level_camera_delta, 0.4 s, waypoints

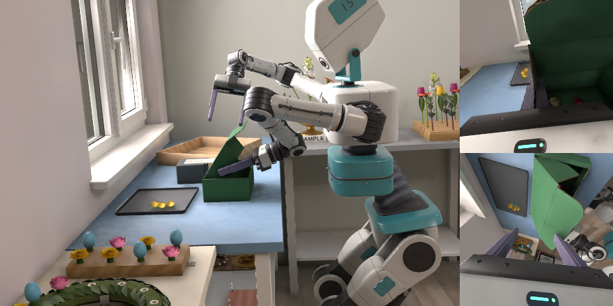R -33 282 1938, -22 77 -60, 97 21 -10, 96. L -53 440 1832, -95 31 7, 7 -2 100, 2. Base. Camera 543, -1 20 98, 100 7 0

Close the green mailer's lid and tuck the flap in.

R507541500498499476501 L499500499500499498498 B500500500
